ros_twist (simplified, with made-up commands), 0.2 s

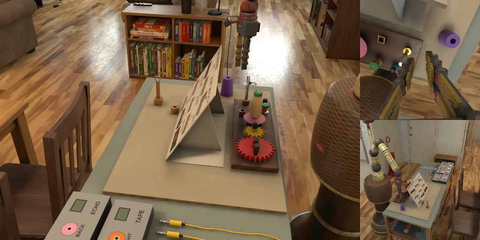R 392 -335 204, 0 0 -100, -1 -100 0, 23. Base. Camera 886 885 751, -16 -83 -53, -98 19 0

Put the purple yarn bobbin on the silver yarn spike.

twist: {linear: {x: 0.048, y: -0.194, z: -0.101}, angular: {x: 0.02, y: 0.01, z: 0.01}}
gripper: {position: 0.061}
cmd_vel: {linear: {x: 0.000, y: 0.000}, angular: {z: 0.00}}
